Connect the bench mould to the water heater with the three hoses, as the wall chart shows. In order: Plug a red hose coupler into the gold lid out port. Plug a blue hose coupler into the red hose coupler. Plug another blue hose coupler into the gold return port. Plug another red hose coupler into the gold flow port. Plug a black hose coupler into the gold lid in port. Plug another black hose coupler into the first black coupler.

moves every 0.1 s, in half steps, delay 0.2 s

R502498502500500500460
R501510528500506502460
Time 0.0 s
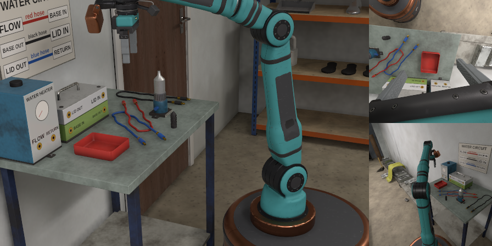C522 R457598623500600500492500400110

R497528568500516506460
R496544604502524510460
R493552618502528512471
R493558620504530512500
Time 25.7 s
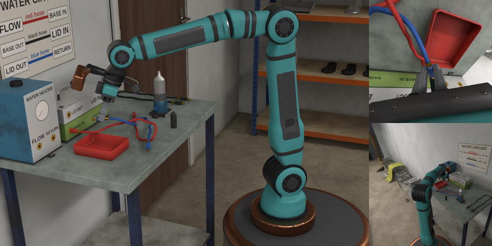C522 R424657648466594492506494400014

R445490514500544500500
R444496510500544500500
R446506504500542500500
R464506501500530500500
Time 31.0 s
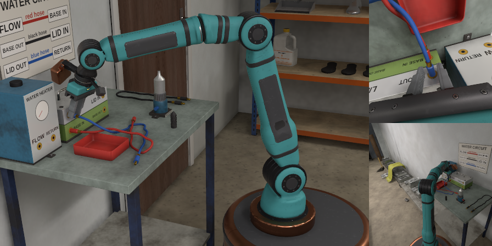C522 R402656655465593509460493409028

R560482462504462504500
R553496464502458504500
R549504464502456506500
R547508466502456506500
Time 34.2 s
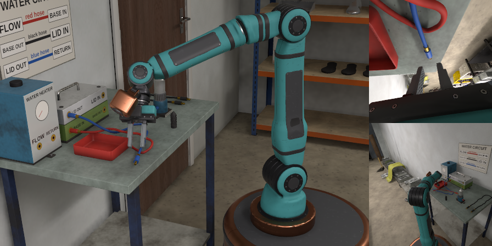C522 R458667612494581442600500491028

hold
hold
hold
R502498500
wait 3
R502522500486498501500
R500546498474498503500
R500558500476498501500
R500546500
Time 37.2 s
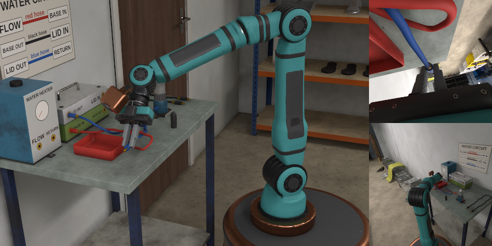C522 R449664608478572434592493462014

R413470475492544494500
R415476481492544496500
R422482489492544496500
R430486495492544496500
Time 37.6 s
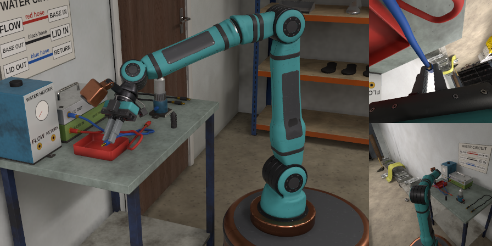C522 R434658603465570439578486439014

R438490506492544498500
R443494514492546498500
R451498522492546500500
R455502528494546498500
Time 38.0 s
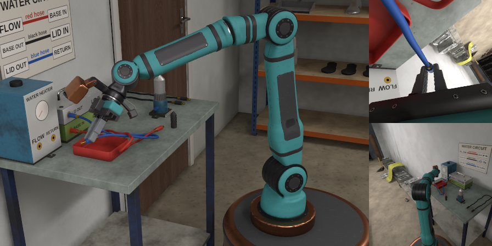C522 R422656602453569445561481423014

R459508534494544498500
R462510539494544500500
R468512543494546500500
R472512545496546502500
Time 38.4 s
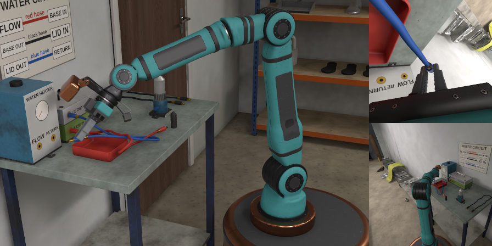C522 R412657607439568459535476409014

R474514549496546500500
R474518551496544502500
R474520551494544502500
R474520551496546502500
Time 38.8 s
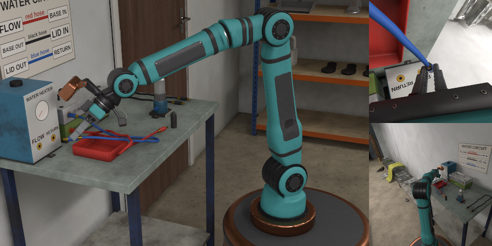C522 R408659613431566472512473404014

R472522551496546502500
R470524549496546502500
R466532547494546504500
R464534543496544504500
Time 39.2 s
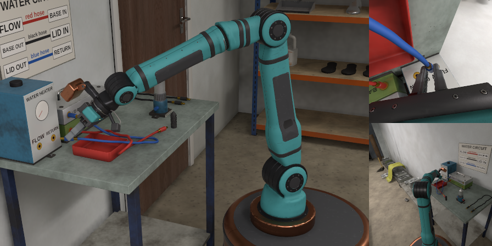C522 R402664623424565492483469406014

R475526531498530502500
R487512518500516502500
hold
hold
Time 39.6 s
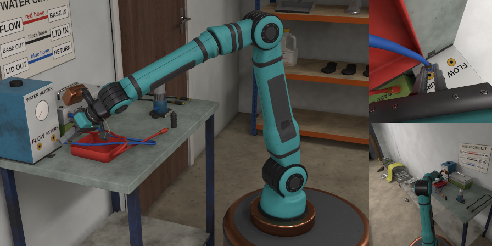C522 R396669628423564507464466413014

hold
hold
hold
R500496504
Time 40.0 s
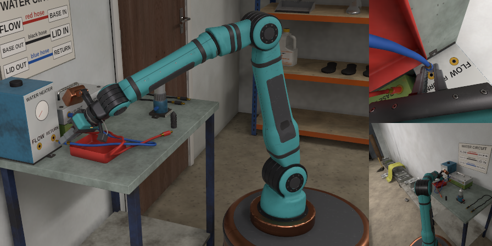C522 R396669629423563508462466414014

R498494508
R496494512
R496492512500502500500
R496492512
R496492512
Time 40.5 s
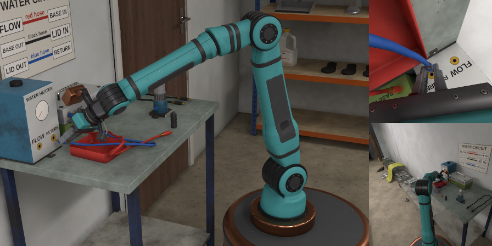C522 R395669630423564508462466414014

R494494512
R492496510
R490496508
R488496508
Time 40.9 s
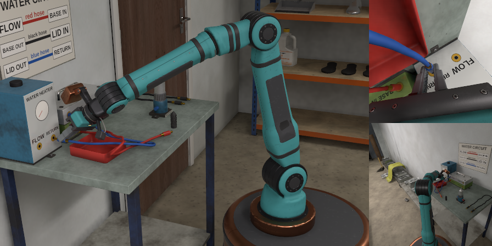C522 R394668632423564509462466414014

R488496508500502502500
R488498508
R488500508
R484500509
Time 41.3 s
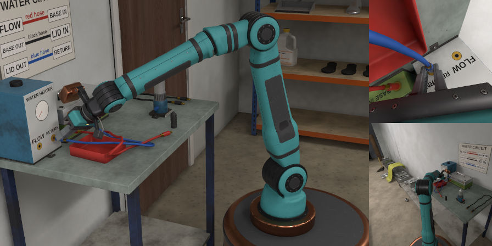C522 R392668633423563509462466414014

R484500509
R484500509502500502500
R480500511
R478500511
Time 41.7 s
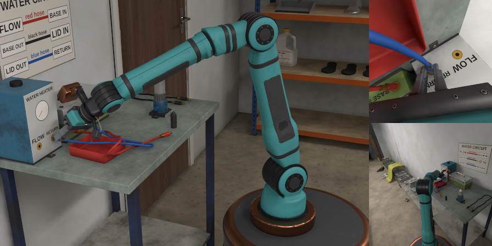C522 R391668634423563510461466414014

hold
R502498502500500502500
hold
hold
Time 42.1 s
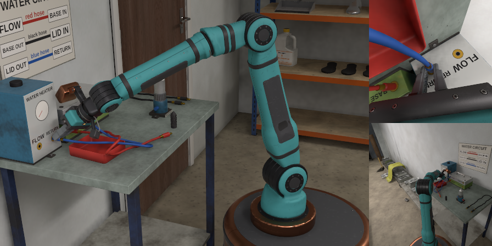C522 R389668634423564510461467414014

R500498504500502500500
R500498504
hold
hold
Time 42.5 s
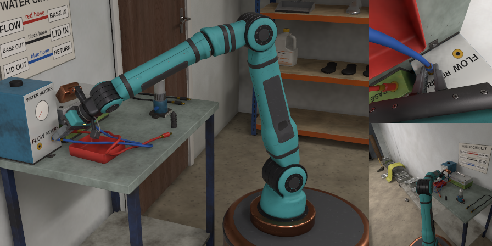C522 R389668634423563510462466414014

R502498504
R504498502
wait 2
R502496502500500500500
hold
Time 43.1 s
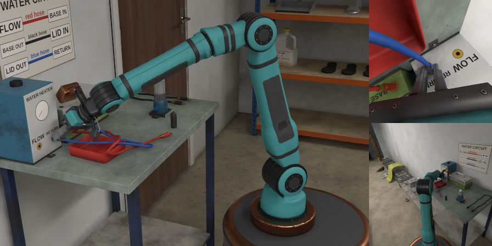C522 R389668634423563510462466414014

hold
hold
R502496502500500500514
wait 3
R506496500
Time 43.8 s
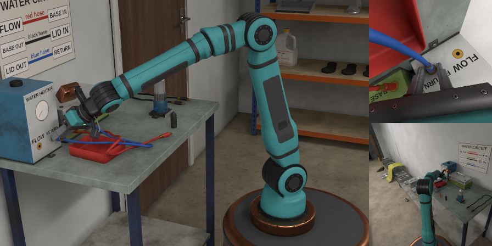C522 R389668634423563510462466414028

R522478501
R542458502500504502504
R556436504502514498500
R560430508502528494500
R562440512502536488500
